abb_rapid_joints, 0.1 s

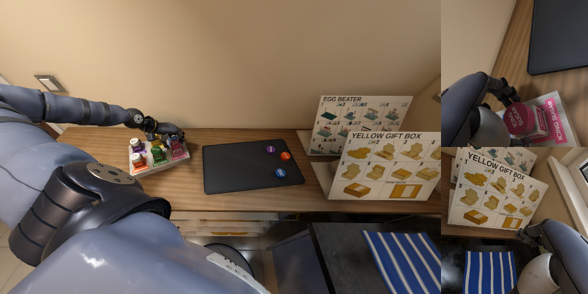R joints 58 105 -33 132 -86 73 -146, 379 -381 370, 0 0 -100, 100 0 0, 96, tips 15 -12 123, 21 106 124, 4 106 125, -13 107 122, -28 104 102. L joints 27 105 -66 111 113 -16 -30, 379 483 100, -1 0 -100, -94 33 1, 52, tips 15 -13 124, 23 -79 125, 6 -80 125, -10 -39 64, -21 -39 58. Torso joints 839. Base. Head 34 50. Camera 115 43 635, 53 35 -77, 55 -83 0
T_ROB_R: MoveAbsJ [58.2,105.0,-32.6,131.7,-86.4,72.8,-145.7], vmax, fine, tool0;
T_ROB_R: g_MoveTo 96.0;
T_ROB_R: Set_thumb [14.9,-12.0,123.1];
T_ROB_R: Set_index [21.1,105.6,124.2];
T_ROB_R: Set_middle [4.0,106.3,125.3];
T_ROB_R: Set_ring [-12.5,106.7,121.6];
T_ROB_R: Set_little [-28.2,104.4,102.2];
T_ROB_L: MoveAbsJ [27.4,104.9,-65.6,110.7,112.9,-15.6,-30.0], vmax, fine, tool0;
T_ROB_L: g_MoveTo 51.5;
T_ROB_L: Set_thumb [15.3,-13.1,124.3];
T_ROB_L: Set_index [23.5,-79.3,125.3];
T_ROB_L: Set_middle [5.9,-80.0,125.3];
T_ROB_L: Set_ring [-9.8,-39.5,63.9];
T_ROB_L: Set_little [-21.5,-39.3,58.1];
Set_torso [838.7];
Set_base [0.0,0.0,0.0];
Set_head [33.5,50.4];

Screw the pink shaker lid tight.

T_ROB_R: MoveAbsJ [58.1,105.0,-32.7,131.7,-86.5,72.7,-145.7], vmax, fine, tool0;
T_ROB_L: MoveAbsJ [17.4,106.9,-58.6,113.1,94.3,-10.4,-4.3], vmax, fine, tool0;
T_ROB_L: g_MoveTo 50.8;
T_ROB_L: Set_thumb [15.3,-14.1,124.3];
T_ROB_L: Set_index [23.5,-79.5,125.3];
T_ROB_L: Set_middle [5.8,-80.3,125.2];
T_ROB_L: Set_ring [-9.8,-39.5,65.6];
T_ROB_L: Set_little [-21.4,-39.2,59.1];
